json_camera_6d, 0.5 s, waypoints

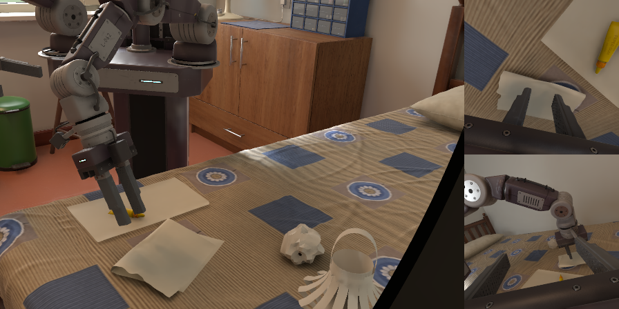R -445 -154 914, 96 21 -20, -28 47 -84, 110. L -192 110 835, 33 92 21, 40 -34 85, 37. Camera 1112, 4 -92 -39
{"right": {"position": [-0.445, -0.154, 0.914], "rotation": [0.081, -0.860, -0.503, -0.279, 0.465, -0.840], "gripper": 0.110}, "left": {"position": [-0.192, 0.110, 0.835], "rotation": [-0.853, 0.193, 0.485, 0.404, -0.342, 0.848], "gripper": 0.037}}

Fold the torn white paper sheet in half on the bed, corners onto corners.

{"right": {"position": [-0.445, -0.154, 0.914], "rotation": [0.082, -0.861, -0.502, -0.279, 0.464, -0.841], "gripper": 0.110}, "left": {"position": [-0.174, 0.142, 0.840], "rotation": [-0.853, 0.193, 0.485, 0.405, -0.342, 0.848], "gripper": 0.037}}
